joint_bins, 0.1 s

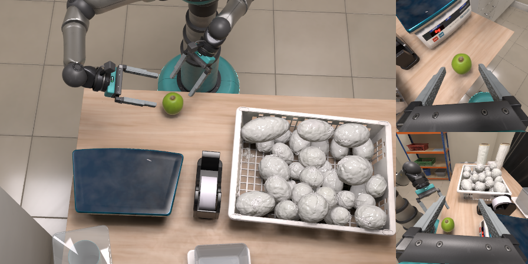R joints -55 35 73 109 131 -88 111, 187 -386 302, 63 68 -38, 70 -70 -10, 80. L joints 6 -2 -65 114 -159 78 -20, 163 -245 129, 0 -69 -72, -100 0 0, 80. Torso joints 292. Camera 791 -820 1709, -27 29 -92, 68 73 2

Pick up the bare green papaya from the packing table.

128 129 131 129 129 127 131 255 128 128 128 128 128 127 128 255 124
